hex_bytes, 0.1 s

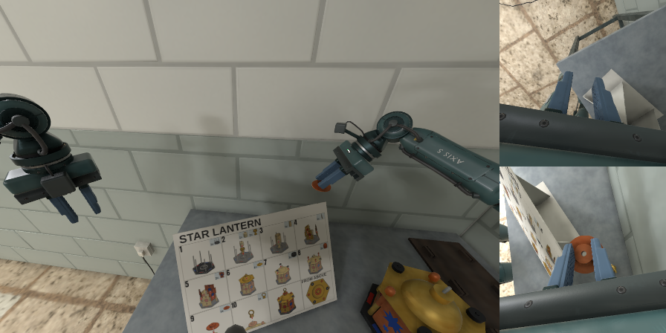R 211 301 406, -60 80 9, 13 -1 99, 24. L -361 283 268, -1 100 0, 74 0 68, 28. Base. Camera 619, 0 53 85, 100 0 0

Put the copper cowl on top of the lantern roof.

74572A7757F77FD815D69800800800800800800BEA800800800
